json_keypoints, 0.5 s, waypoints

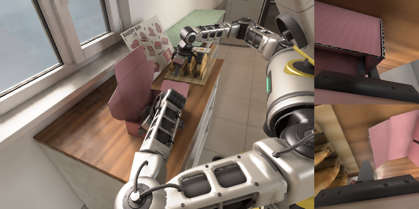R 480 -274 74, 26 1 -97, -4 100 1, 0. L 467 122 44, 59 3 -81, -4 100 0, 9. Base. Camera 199 489 525, 37 -69 -63, -90 -43 -5
{"right": {"points": [448.9, -275.5, 189.9, 480.3, -283.7, 73.9, 479.6, -263.7, 74.1]}, "left": {"points": [396.3, 118.8, 141.0, 466.0, 136.4, 43.8, 467.1, 107.2, 43.7]}, "base": [0.0, 0.0, 0.000]}

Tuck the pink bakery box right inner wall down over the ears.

{"right": {"points": [449.5, -273.7, 132.2, 479.7, -265.4, 15.9, 478.8, -245.6, 18.8]}, "left": {"points": [396.4, 118.8, 140.9, 466.1, 131.9, 43.6, 466.9, 111.9, 43.5]}, "base": [0.0, -0.1, 0.000]}
